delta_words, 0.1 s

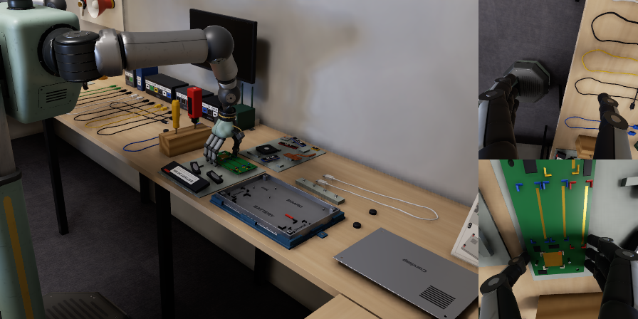R -39 730 1597, -8 100 6, -75 -2 -66, 87, tips 0 -54 145, 23 51 146, 0 51 146, -23 50 146. L -636 568 1812, 0 100 0, 68 0 74, 126, tips 0 76 145, 23 -74 147, 0 -74 147, -23 -74 147. Base. Camera 1532, 1 42 91, 100 -2 0

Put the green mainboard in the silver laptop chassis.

R right 1 up 2 away 1 tipaway 0 close 15t500515500i500492501m500490500r500490500 L right 0 tipaway 0 B500500500
